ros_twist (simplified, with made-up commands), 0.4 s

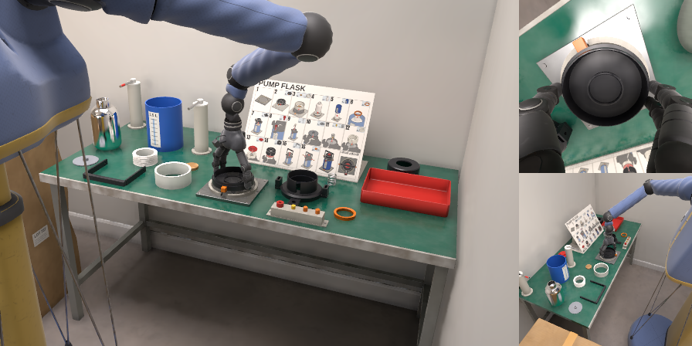R 674 -340 57, 1 0 -100, 50 86 0, 142, tips 0 -84 177, 15 81 178, -15 81 178. Base. Camera -838 -968 846, 85 30 -43, 34 -94 2

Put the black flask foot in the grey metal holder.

twist: {linear: {x: 0.000, y: 0.001, z: -0.032}, angular: {x: -0.02, y: 0.00, z: 0.00}}
gripper: {position: 0.127}
thumb: {thumb_x: 0.000, thumb_y: 0.000, thumb_z: 0.000}
index: {index_x: 0.000, index_y: 0.000, index_z: 0.000}
middle: {middle_x: 0.000, middle_y: 0.000, middle_z: 0.000}
cmd_vel: {linear: {x: 0.000, y: 0.000}, angular: {z: 0.000}}
